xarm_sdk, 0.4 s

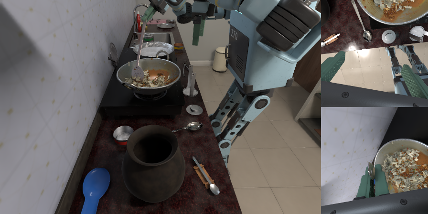R 573 24 1257, 64 28 -71, -51 -54 -67, 5. L 361 257 1241, 0 1 -100, -35 -93 -1, 108. Base. Camera 520 945 1453, -1 -78 -62, -100 2 -1
right.set_servo_cartesian([573.4, 24.1, 1257.4, -136.8, -11.4, -54.2])
right.set_gripper_position(38)
left.set_servo_cartesian([360.6, 256.8, 1241.5, -179.5, 0.4, -20.8])
left.set_gripper_position(832)
base.move(0.0, 0.0, 0.0)

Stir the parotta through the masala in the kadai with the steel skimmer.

right.set_servo_cartesian([610.3, 24.3, 1252.3, -143.2, 0.5, -67.2])
right.set_gripper_position(0)
left.set_servo_cartesian([360.7, 257.0, 1241.5, -179.6, 0.3, -20.8])
base.move(-0.1, -0.2, 0.0)
